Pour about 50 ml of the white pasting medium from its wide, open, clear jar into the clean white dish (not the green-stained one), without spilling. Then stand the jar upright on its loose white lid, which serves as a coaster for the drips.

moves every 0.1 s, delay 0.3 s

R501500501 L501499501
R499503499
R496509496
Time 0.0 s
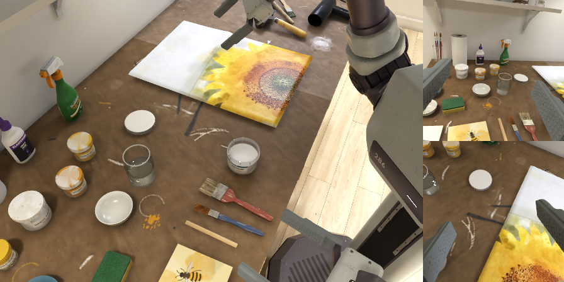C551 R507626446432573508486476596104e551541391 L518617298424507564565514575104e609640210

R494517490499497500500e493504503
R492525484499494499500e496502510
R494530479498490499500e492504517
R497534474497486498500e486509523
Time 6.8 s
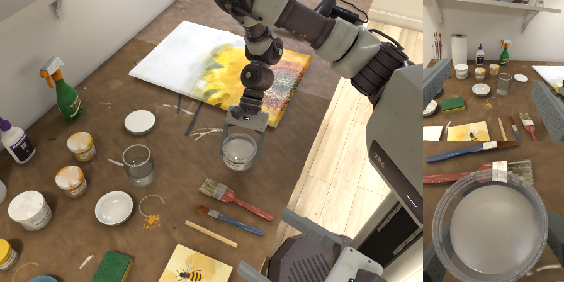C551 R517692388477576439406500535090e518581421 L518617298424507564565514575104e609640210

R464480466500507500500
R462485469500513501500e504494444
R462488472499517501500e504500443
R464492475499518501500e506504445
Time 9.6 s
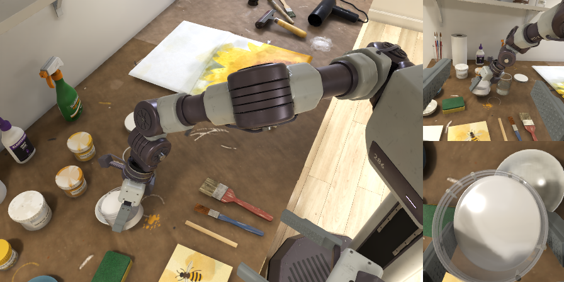C551 R443691347459588476500527596090e522594350 L518617298424507564565514575104e609640210

hold
hold
R501499502
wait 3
R501497501499500499500
R502497501497500497500e494506506
R502497501496500496500
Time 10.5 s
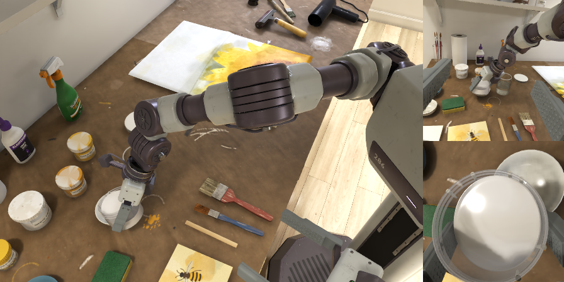C551 R443692347459588475499527596090e522594350 L518617298424507564565514575104e609640210

R502498501495500495500
R502497500495500494500e489507515
R503497500495500494500
R502497501496499495500e491508513
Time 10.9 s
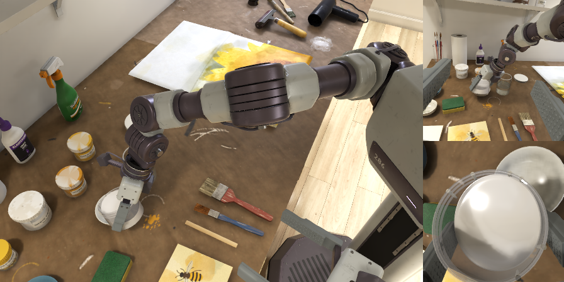C551 R443691347463588472501530595090e521595352 L518617298424507564565514575104e609640210

R502496501496500497500
R502498501497500498500
R502498500498500498500
hold
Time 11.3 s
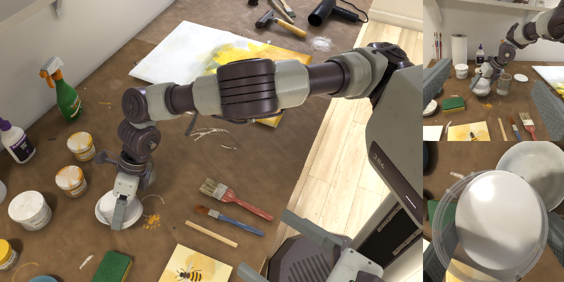C551 R443690347470589466503536593090e517597357 L518617298424507564565514575104e609640210

R501498501499500499500
Re497507502
R502498501499500500500
R502498501499500500500e497508500
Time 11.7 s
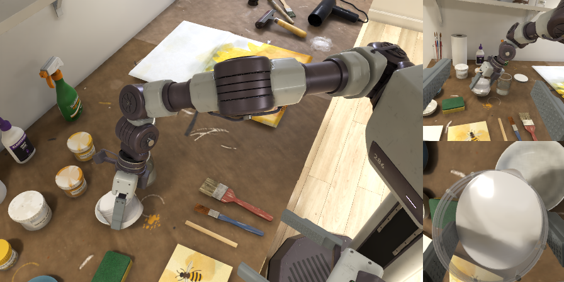C551 R443690346472589464504538592090e516597359 L518617298424507564565514575104e609640210

R501498502499500499500e497508502
R502499501
R502499501499500499500
hold
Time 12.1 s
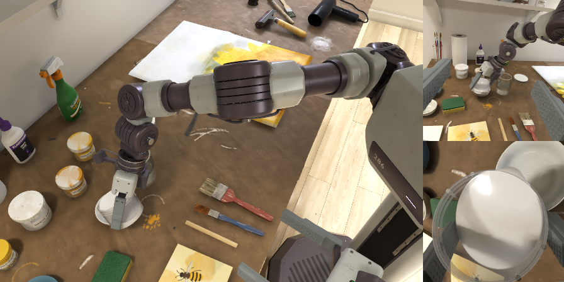C551 R444690346473589463505540592090e516600359 L518617298424507564565514575104e609640210

R501498501499500499500
hold
R501498501499500499500
hold
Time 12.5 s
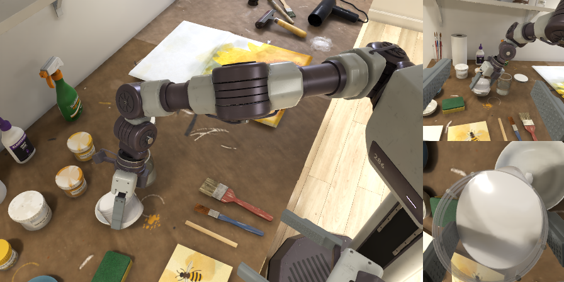C551 R444690346474589462505540591090e515600360 L518617298424507564565514575104e609640210

R502498502498500499500
hold
hold
R501498500499500499500
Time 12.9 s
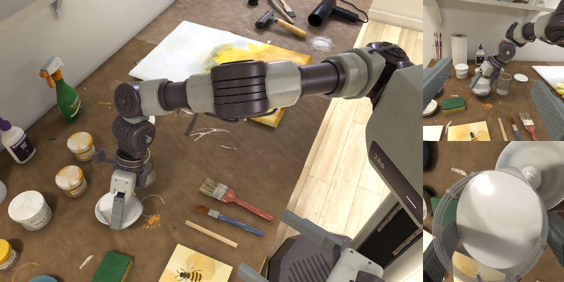C551 R444690346476589461506542591090e514600361 L518617298424507564565514575104e609640210

hold
R501498501
R502498502499500499500
hold
